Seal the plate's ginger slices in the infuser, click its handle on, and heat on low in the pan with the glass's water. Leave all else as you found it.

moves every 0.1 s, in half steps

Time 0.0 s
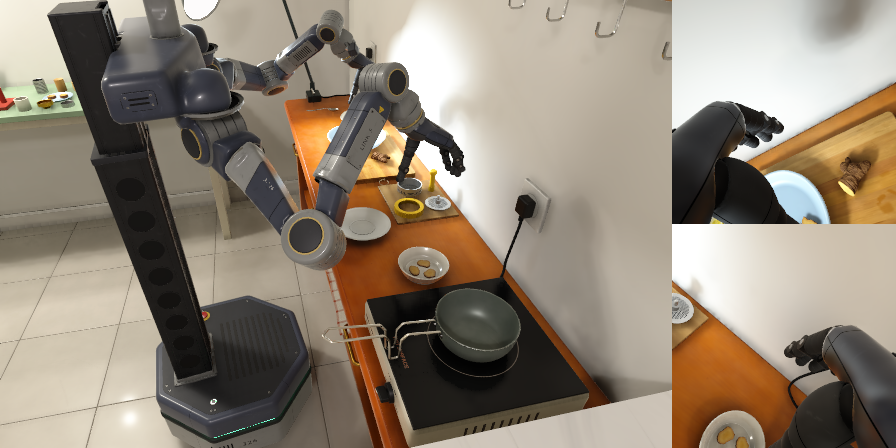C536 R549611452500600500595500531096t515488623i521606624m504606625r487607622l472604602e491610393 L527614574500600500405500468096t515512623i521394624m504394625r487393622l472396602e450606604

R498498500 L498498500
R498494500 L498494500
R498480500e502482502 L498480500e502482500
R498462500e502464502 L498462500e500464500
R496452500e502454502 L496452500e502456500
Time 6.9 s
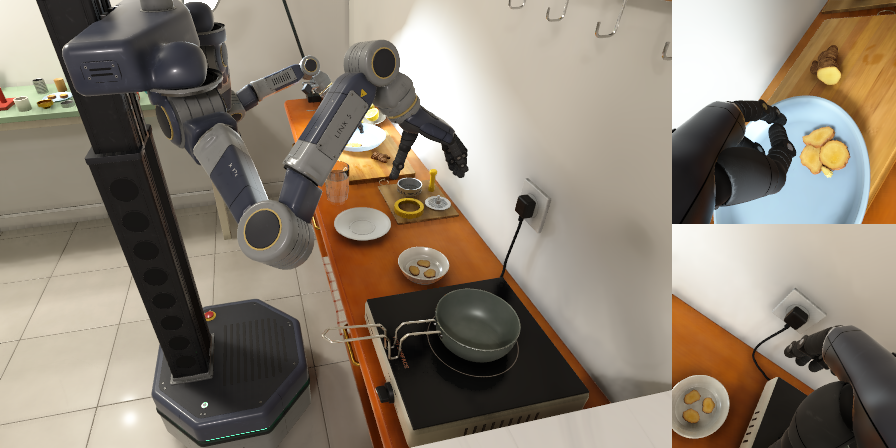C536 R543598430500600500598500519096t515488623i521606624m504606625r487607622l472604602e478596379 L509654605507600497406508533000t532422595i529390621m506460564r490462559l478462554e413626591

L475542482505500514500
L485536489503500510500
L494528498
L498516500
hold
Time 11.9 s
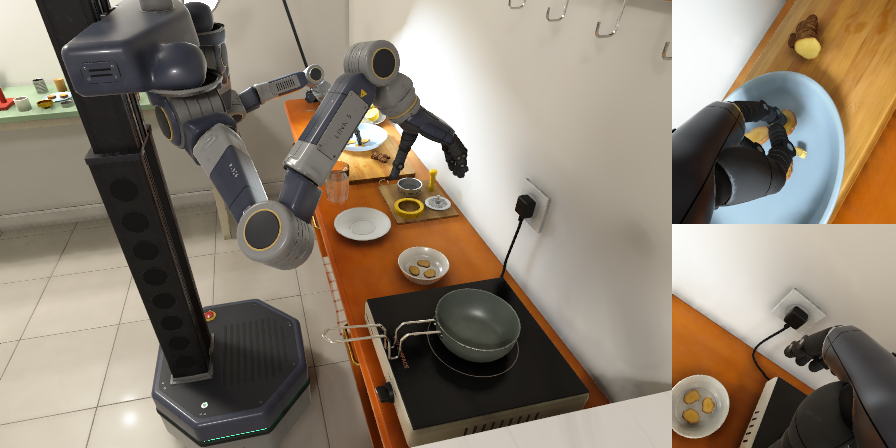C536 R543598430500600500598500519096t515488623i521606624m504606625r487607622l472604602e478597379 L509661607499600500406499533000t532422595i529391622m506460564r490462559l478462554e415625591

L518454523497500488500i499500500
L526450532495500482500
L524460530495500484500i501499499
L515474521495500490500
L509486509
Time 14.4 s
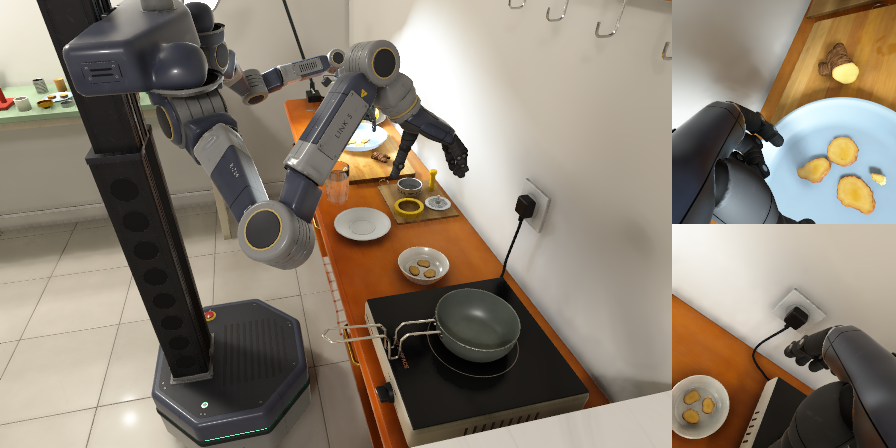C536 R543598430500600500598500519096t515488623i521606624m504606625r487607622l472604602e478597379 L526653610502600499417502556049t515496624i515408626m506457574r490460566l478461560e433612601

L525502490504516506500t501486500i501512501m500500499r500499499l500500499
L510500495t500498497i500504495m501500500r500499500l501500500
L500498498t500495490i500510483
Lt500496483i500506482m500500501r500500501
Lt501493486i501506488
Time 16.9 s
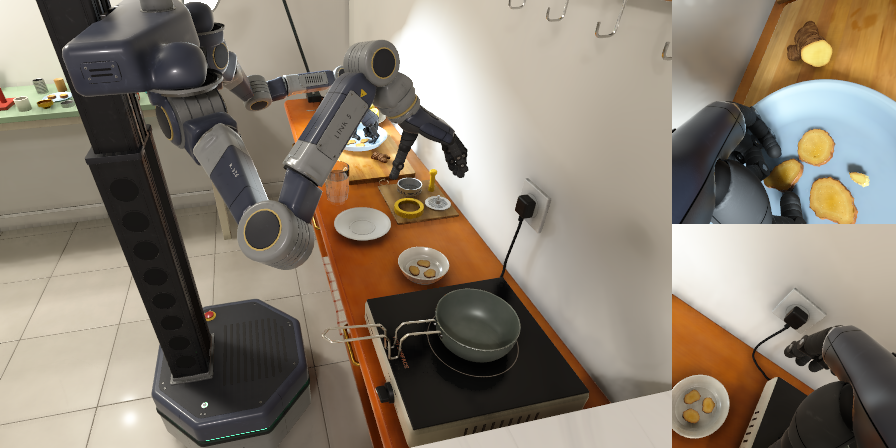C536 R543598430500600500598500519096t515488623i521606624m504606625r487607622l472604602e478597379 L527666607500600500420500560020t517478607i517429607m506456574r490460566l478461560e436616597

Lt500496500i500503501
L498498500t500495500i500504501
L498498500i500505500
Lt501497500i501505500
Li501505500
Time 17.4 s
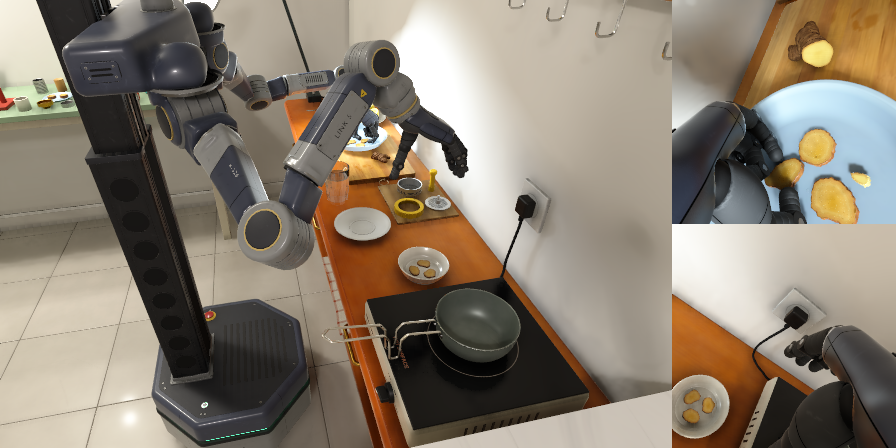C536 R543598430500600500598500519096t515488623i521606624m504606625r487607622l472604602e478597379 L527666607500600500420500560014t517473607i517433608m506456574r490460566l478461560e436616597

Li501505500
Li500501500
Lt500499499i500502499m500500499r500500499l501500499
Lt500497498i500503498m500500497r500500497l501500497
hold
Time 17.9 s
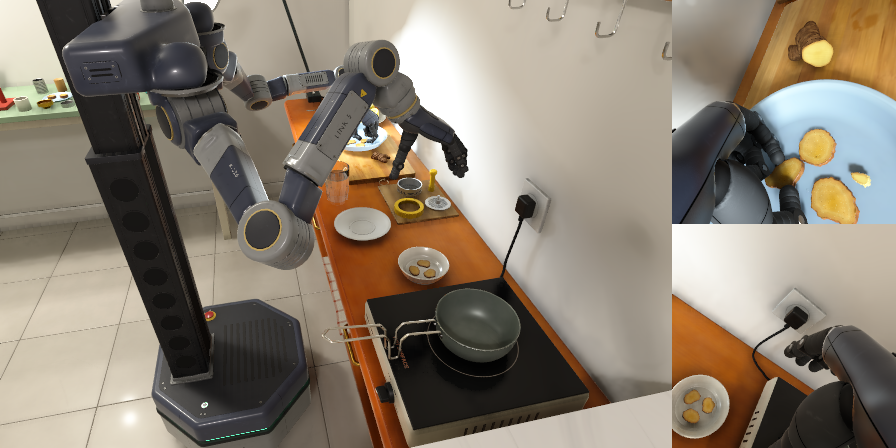C536 R543598430500600500598500519096t515488623i521606624m504606625r487607622l472604602e478597379 L527666607500600501420500560011t518473607i518436608m506456574r490460565l479461559e436616597

Lt500496499i501505499m500500497r500500497
Lm500500497r500500497l501500498
Li501505498m500500497l501500498
L498498500m500500497r500500497l500500498
L498494500m500500497l500499498
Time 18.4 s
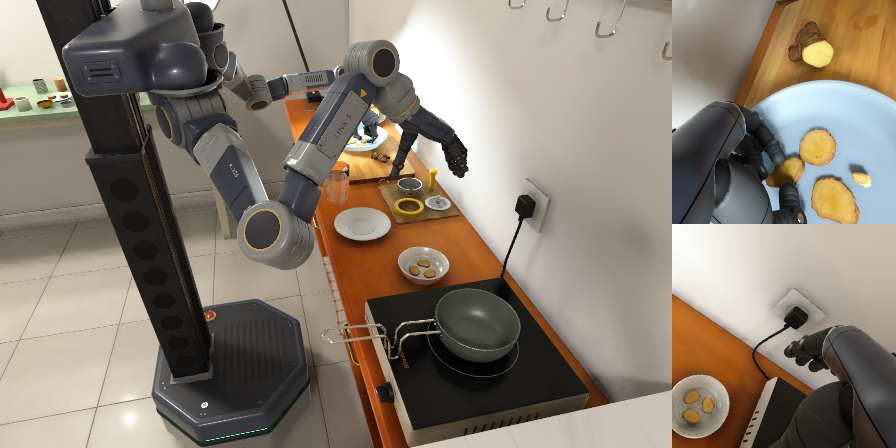C536 R543598430500600500598500519096t515488623i521606624m504606625r487607622l472604602e478597379 L527666607500600501420500560010t518471607i518437608m506456568r490460561l479461555e437616597

L498488500
L498482500m500500497r500499498l500499498
L498476496
L503466482
L512456463m500499500r500498499l500499499
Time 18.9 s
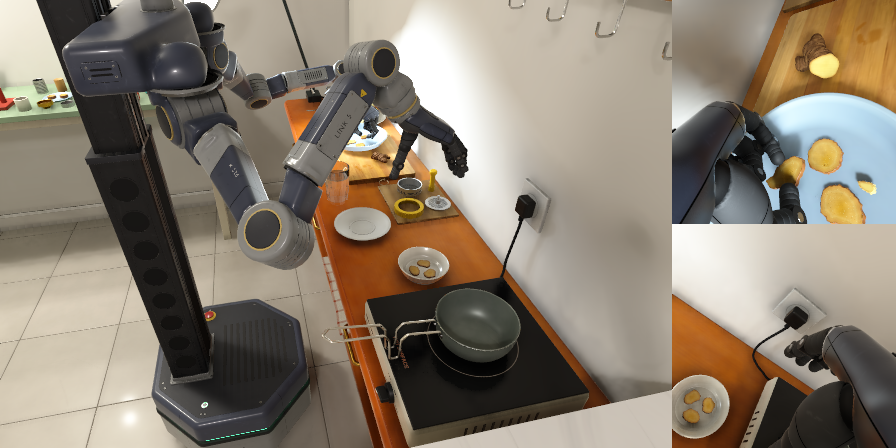C536 R543598430500600500598500519096t515488623i521606624m504606625r487607622l472604602e478597379 L527660605500600501420500560009t518471607i518437607m506456565r490459558l478460552e436615598

L522462434
L528476410e517504491
L531488400e523506486
L533494400e529506484
L533498398498500500500e533506482
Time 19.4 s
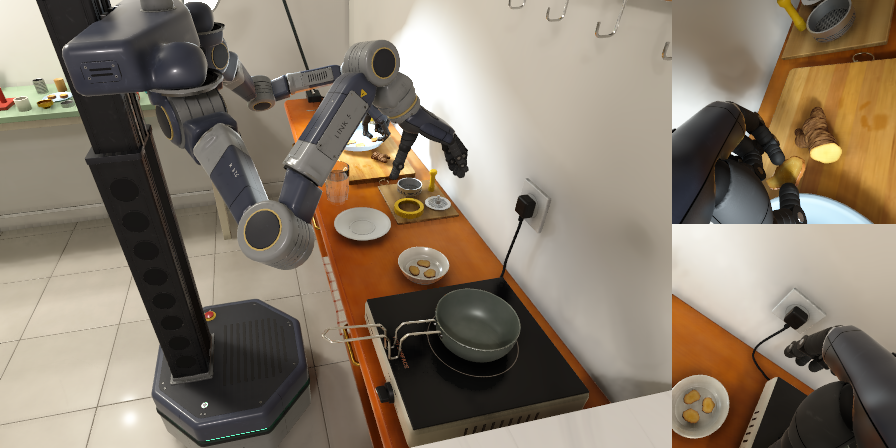C536 R543598430500600500598500519096t515488623i521606624m504606625r487607622l472604602e478596379 L535654582500600501420500560010t518471607i518437608m506455565r490458557l478459552e441616595

L531498398
L533496400
L533496400
L531496400e547494477
L531496400e548490475
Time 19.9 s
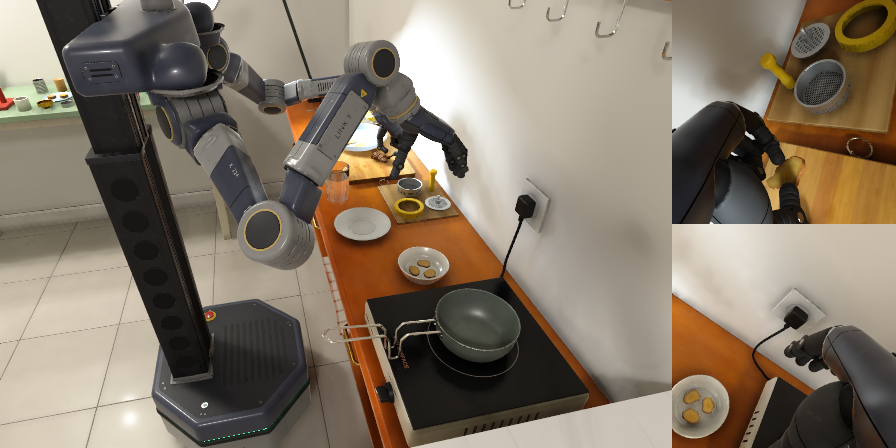C536 R543598430500600500598500519096t515488623i521606624m504606625r487607622l472604602e478597379 L544654556500600500420500560010t518471607i518437608m506455565r490458557l478459552e452616589

L532500402e552490466
L532506404
L527522418
L520536437
L510538465
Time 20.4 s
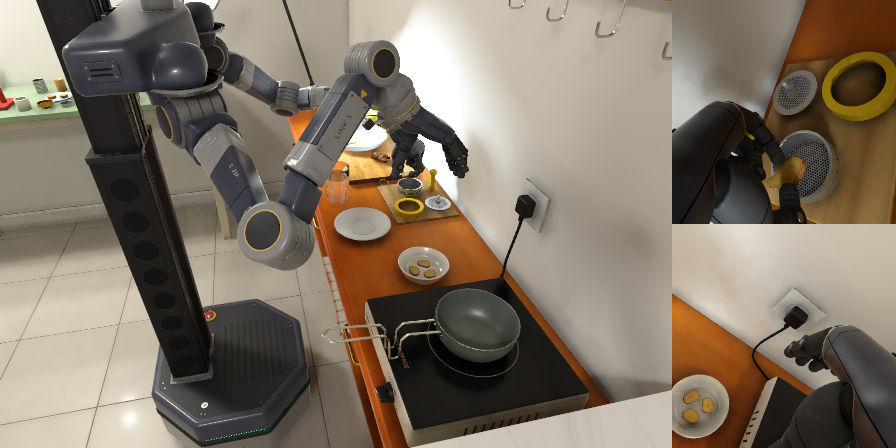C536 R543598430500600500598500519096t515488623i521606624m504606625r487607622l472604602e478596379 L553659529499600500420499560010t518471607i518437608m506455565r490458557l478459552e464615578

L501532488
L498518500
hold
hold
hold
Lt499498498i500503499
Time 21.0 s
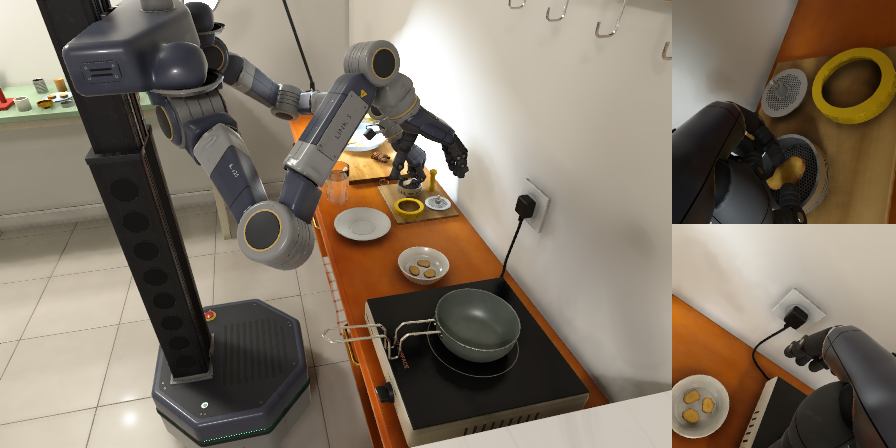C536 R543598430500600500598500519096t515488623i521606624m504606625r487607622l472604602e478596379 L554663528500600500420500560010t518471607i518437608m506455565r490458557l478459552e464617577

Lt500499500i500501500
Lt500501500i500499500
Lt500503500i500498500
Lt500504500i500496500
Lt500504500i500495500m500500501r500501501l500501501
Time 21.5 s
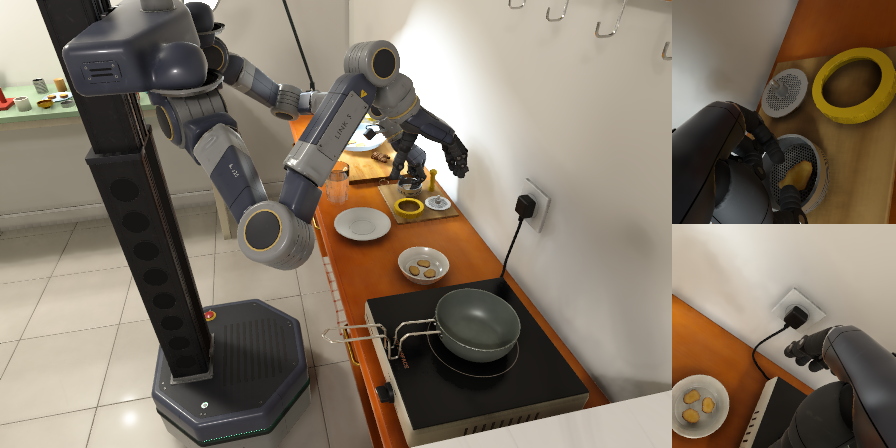C536 R543598430500600500598500519096t515488623i521606624m504606625r487607622l472604602e478596379 L554663528500600500420500560013t518473607i518435608m506455565r490458557l478459552e464617577

Lt499502500i499496500m500501505r500501502l501502503
Lm500501507r500502506l501503503
L496496502t499503500i499496500m500501507l500501505
L494474506500498500500t499507500i499493500l500500504
L491454519500494500500t499506500m500500502r500499503
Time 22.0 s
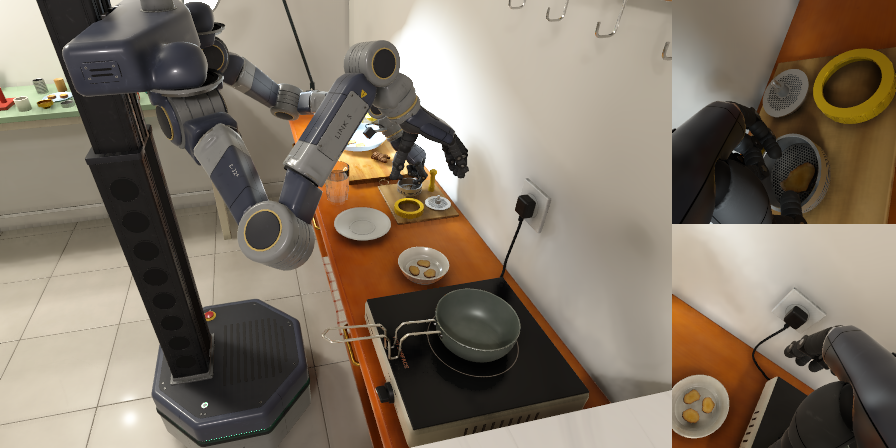C536 R543598430500600500598500519096t515488623i521606624m504606625r487607622l472604602e478596379 L554661529500600500419500559021t517478607i517428608m506457573r490460563l478461557e463616577

L477452550500484500500m500500501r500500502l501500502e476494536
L461464583500476500500r500500502e453504545
L454480599500470500500l500500501e437516540
L453492601498466500500e434522530
L455498601500462502500e433522522
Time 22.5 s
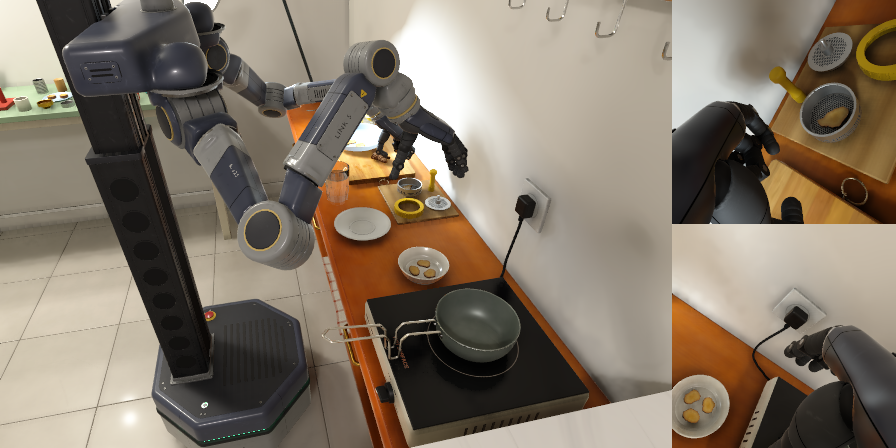C536 R543598430500600500598500519096t515488623i521606624m504606625r487607622l472604602e478597379 L546653547501600500409501541026t516482607i516424608m506457574r490460565l479461559e449619588

L455500601500460502500e437520514
L455500601500460500500e439518510
L455498601500460500500
L455498601502462502500
L454498599502464502500
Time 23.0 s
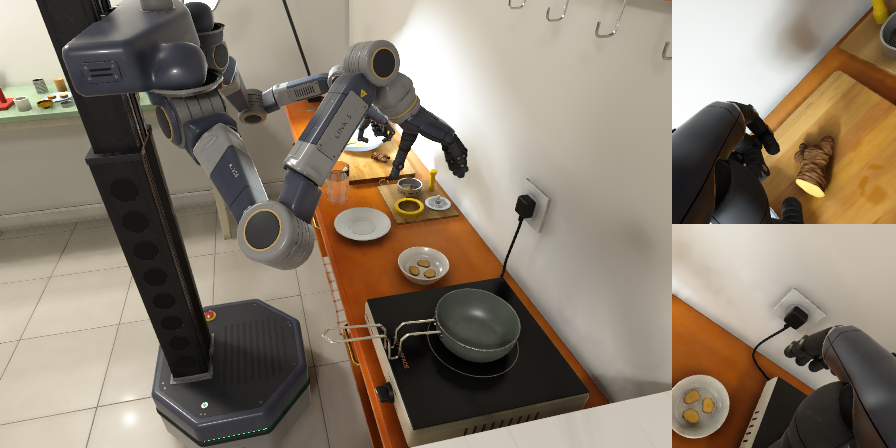C536 R543598430500600500598500519096t515488623i521606624m504606625r487607622l472604602e478597379 L533653576501600499400501504026t516482607i516424608m506457574r490460566l479461559e432625590

L454498599500468500500e458506505
L456498595500472500500e462500507
L465498576500480502500
L477500552500490502500
R498500500 L488500525502496500500
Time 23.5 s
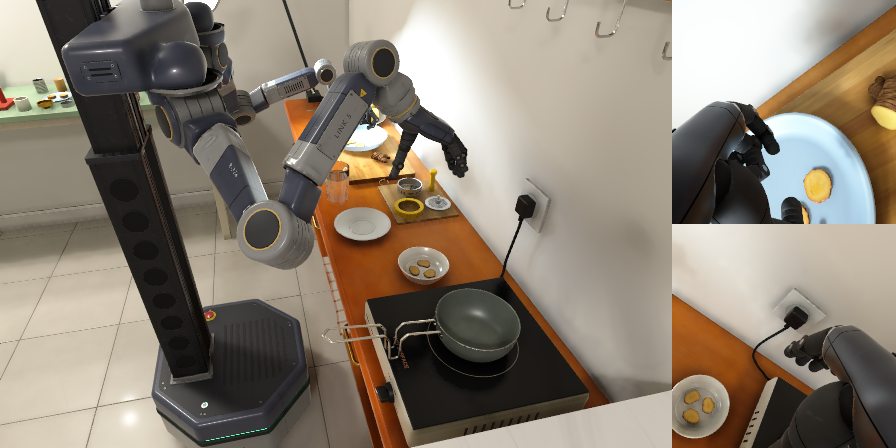C536 R543598430500600500598500519096t515488623i521606624m504606625r487607622l472604602e478596379 L522653601500600499402500478026t516482607i516424608m506457574r490460566l479461559e423626591

hold
hold
hold
hold
L499518492500494500500
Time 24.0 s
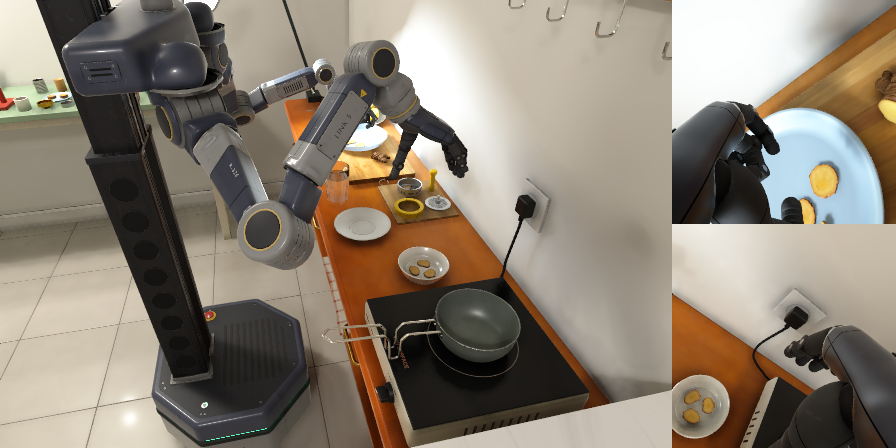C536 R543598430500600500598500519096t515488623i521606624m504606625r487607622l472604602e478596380 L522653602500600500403500478026t516482607i516424608m506457574r490460566l479461559e422626590

L501540484500490500500
L501548482500488500500
L501546486500490500500
L499536492500494500500
L498526498
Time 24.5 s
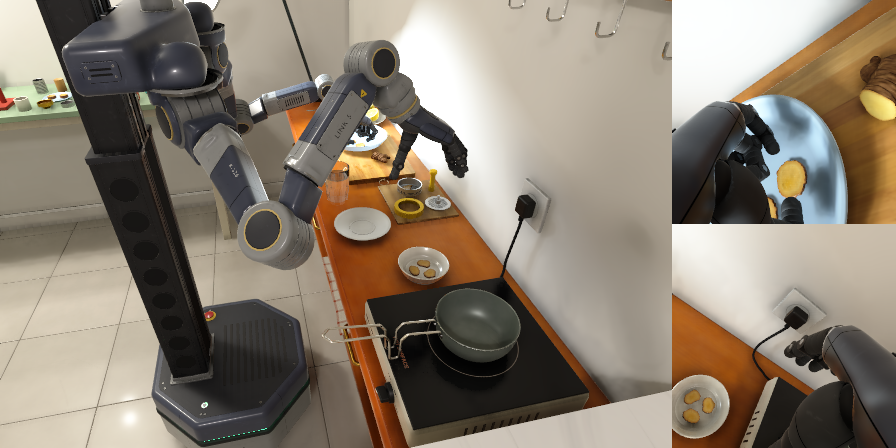C536 R543598430500600500598500519096t515488623i521606624m504606625r487607622l472604602e478596380 L522663598500600500405500469026t516482607i516424608m506457574r490460566l479461559e422631584

L498514500
hold
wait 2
Lt501495500i501505500
hold
Li501505500
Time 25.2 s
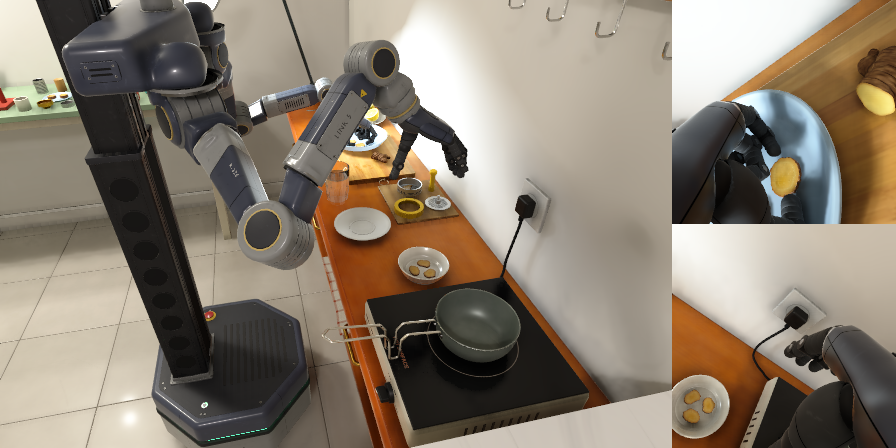C536 R543598430500600500598500519096t515488623i521606624m504606625r487607622l472604602e478596380 L522666598500600500405500469023t517480607i517427608m506457574r490460566l479461559e421632583

Li500505500
Li500505500
Lt499502500i500505500
L498498500t499504500i500503500
Lt500498499i500501499
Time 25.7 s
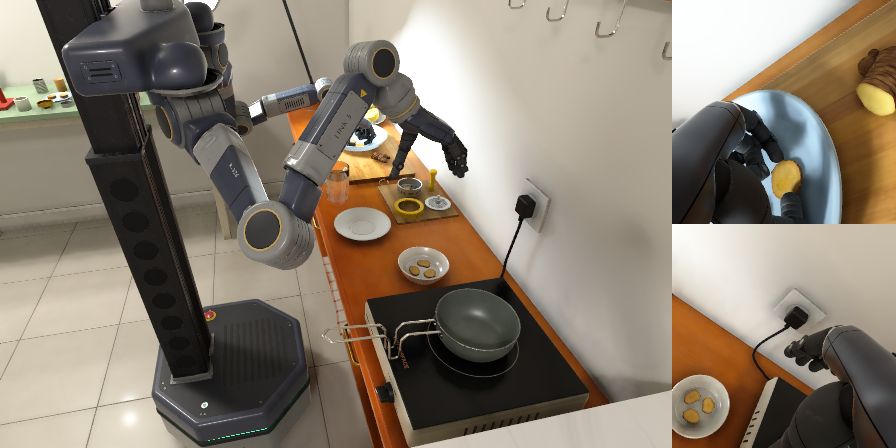C536 R543598430500600500598500519096t515488623i521606624m504606625r487607622l472604602e478596380 L522666598500600500405500469018t516479607i517435608m506457574r490460566l479461559e421632583

Lt501494498i501503498m500500497r500500497l501500497
hold
Lt500496499i501505499m500500497
Lm500500497r500500497l500500498
Lm500500497l500500498
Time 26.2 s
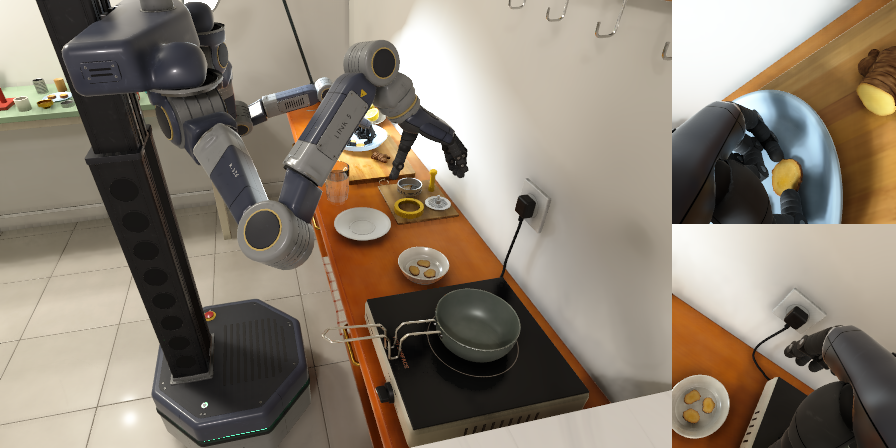C536 R543598430500600500598500519096t515488623i521606624m504606625r487607622l472604602e478596380 L522666598500600500405500469016t517476607i518434608m506457571r491460563l479461556e421632583

Li500504498m500500497r500500497l500500498
Lm500500497r499499497l500499498
hold
hold
L498492500m500499498r500499499l500499499
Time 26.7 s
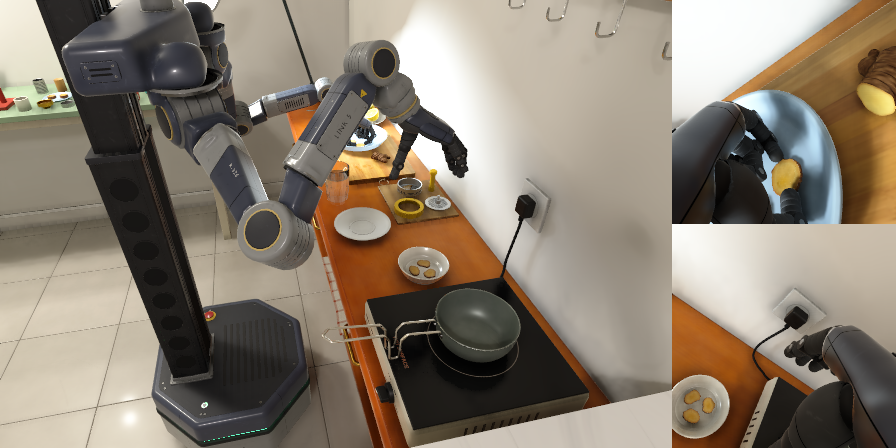C536 R543598430500600500598500519096t515488623i521606624m504606625r487607622l472604602e478596380 L522666598500600500405500469015t517475607i517433608m506457566r490459558l478460553e421632583

L498486500
L498480500
L500476496
L505466484500498500500
L514458467500496500500
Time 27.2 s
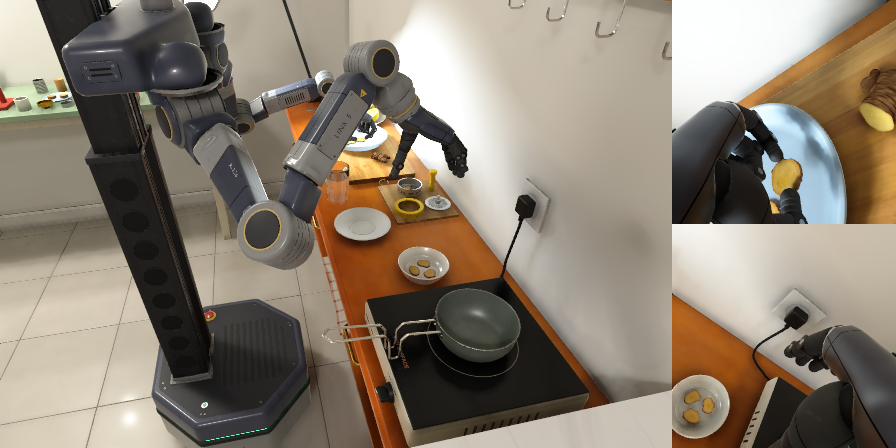C536 R543598430500600500598500519096t515488623i521606624m504606625r487607622l472604602e478596380 L523659596500600500405500468016t517475607i517433608m506456564r490458558l478459553e423631585

L526464442500492500500
L535476420500490500500e550492499
L540486409500488500500e556492494
L540494407500488500500e561492488
L540498407500486500500e567492482
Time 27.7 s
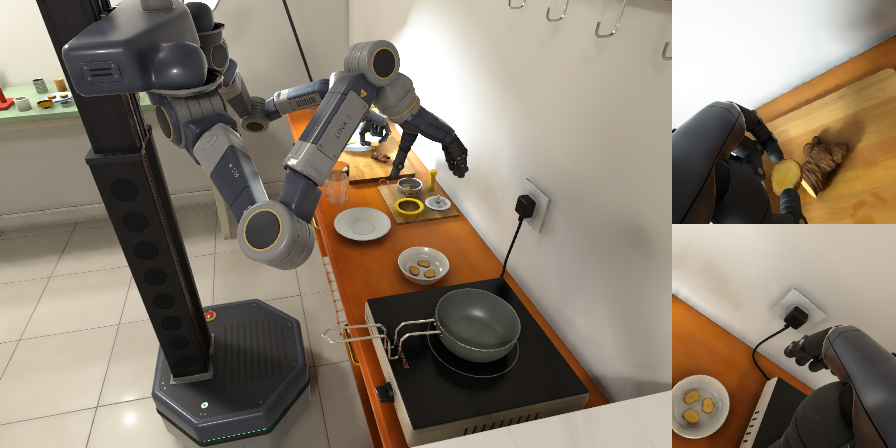C536 R543598430500600500598500519096t515488623i521606624m504606625r487607622l472604602e478596380 L534654573500600500409499458016t517475607i517433608m506456564r490458558l478459553e436629583

L540498407500486500500e571488477
L540496409500486500500e574484471
L540496409500484498500e576482465
L540496409500486498500e575478459
L540498409500486500500e575474453
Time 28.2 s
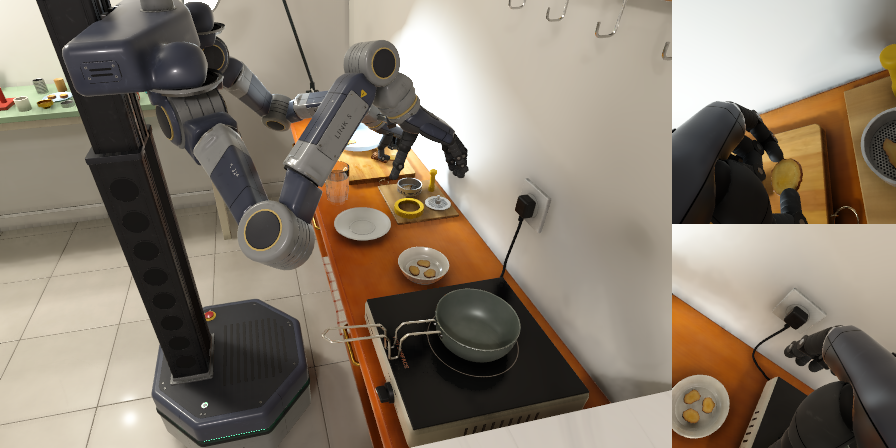C536 R543598430500600500598500519096t515488623i521606624m504606625r487607622l472604602e478596379 L545654550500600500415500447016t517475607i517433608m506456564r490458558l478459553e456624575

L540502409500488500500t498498498i501505498r500499499e573474445
L538510411500490498500e564476440
L531524428500492498500
L523536448500494498500
L510536473
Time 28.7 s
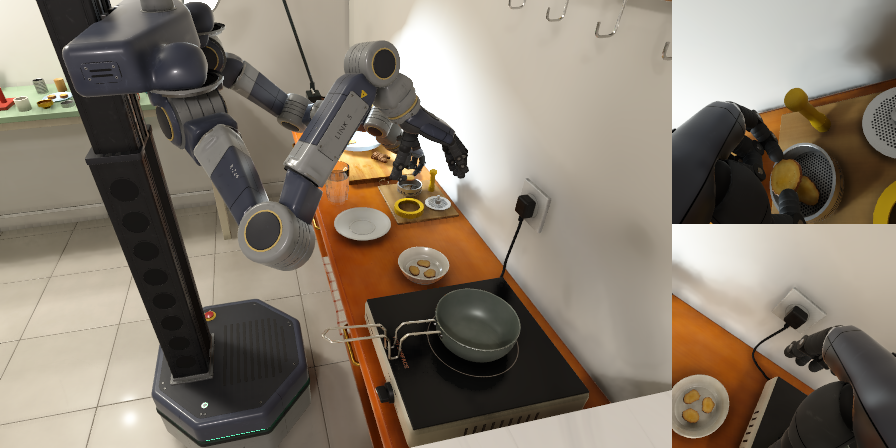C536 R543598430500600500598500519096t515488623i521606624m504606625r487607622l472604602e478596379 L555660527500600500421500439016t516475607i517433608m506456564r490458557l478459552e471619560

L502528494500498500500
L498516502
L496504502
hold
hold
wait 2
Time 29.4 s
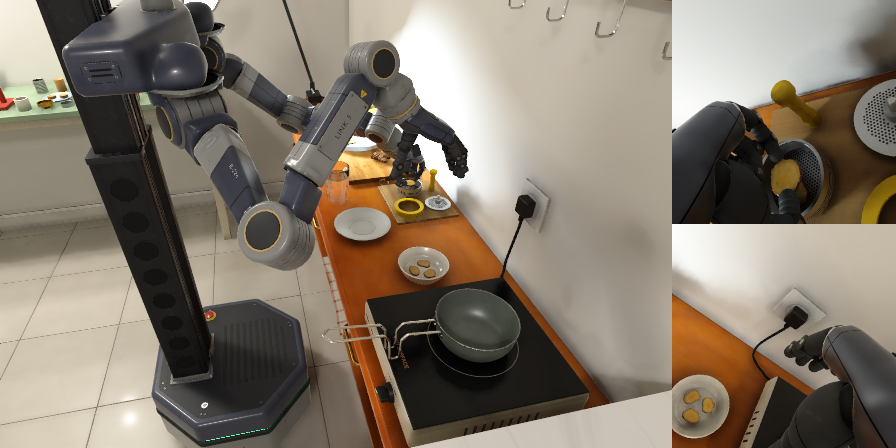C536 R543598430500600500598500519096t515488623i521606624m504606625r487607622l472604602e478597379 L555663527500600500422500438016t516475607i517433608m506456564r490458557l478459552e471620558

hold
L498500502
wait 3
Lt500499499i501502499
Lt500501500i500501500
Lt500502500i500498500
Lt499503500i499497500
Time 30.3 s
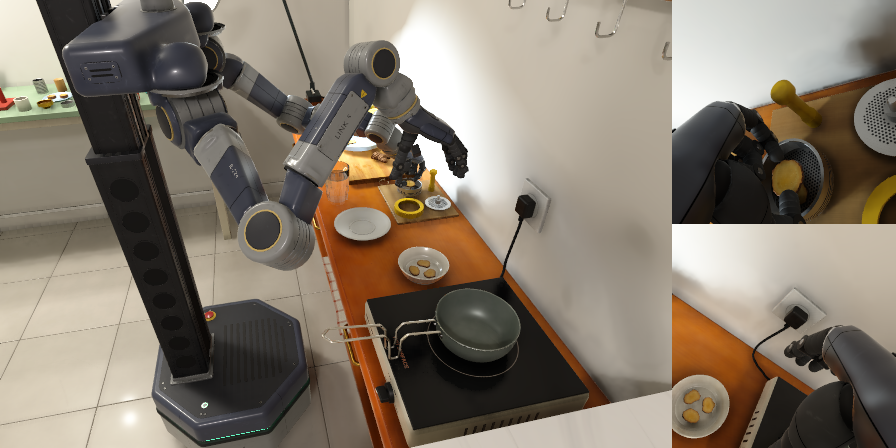C536 R543598430500600500598500519096t515488623i521606624m504606625r487607622l472604602e478597379 L555663527500600500422500438017t516476607i518433608m506456564r490458557l478459552e471620559

Lt499504500i499494500m500500501r500500501l500500501
Lt500502500m500501505r500500503l501502503
Lm500500506r500500504
Lm500500506r500500504l500501502
L496486504498504500500t500503500i499497500m500500505r500503504l500500502
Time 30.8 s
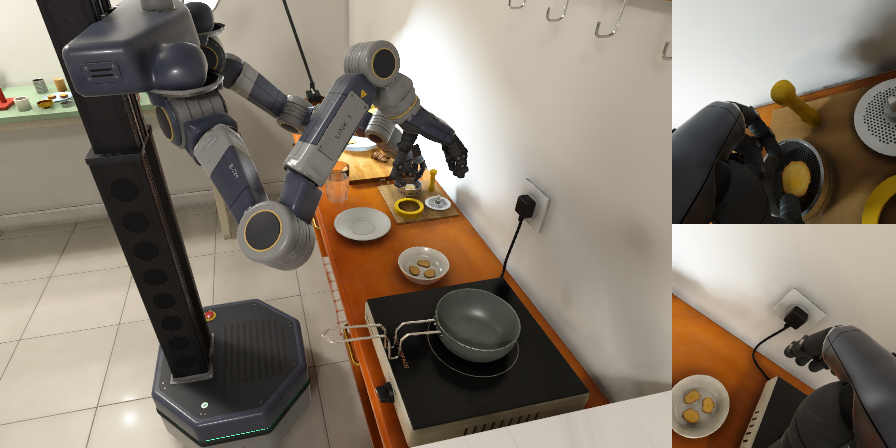C536 R543598430500600500598500519096t515488623i521606624m504606625r487607622l472604602e478597379 L555663527500600500421500438023t516479607i517427608m506456571r490458562l478461556e471620559

L493462511498508500500r500502504l500500502
L482452533500518500500t500502500m500500502
L468458564500534500500r500500502l500500502e454510569
L458474587500550500500m500500501e427518585
L454486597500558500500l500500502e411522580
